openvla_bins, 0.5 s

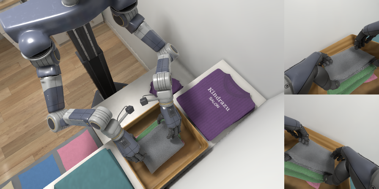R -15 228 763, 30 34 89, 55 70 -46, 66, tips 15 6 124, 21 88 125, 4 88 125, -13 88 122, -28 89 109. L 101 158 792, -14 60 79, -54 -72 45, 66, tips 15 -7 125, 21 -87 126, 3 -87 126, -13 -88 122, -28 -89 109. Base. Camera 1286, 0 -37 -93

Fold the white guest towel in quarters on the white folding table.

127 126 122 128 128 128 205 128 125 128 128 131 128 128 131 128 128 131 128 128 132 126 128 126 122 128 128 128 207 128 132 128 128 124 128 129 125 128 128 125 128 128 124 127 128 128 128
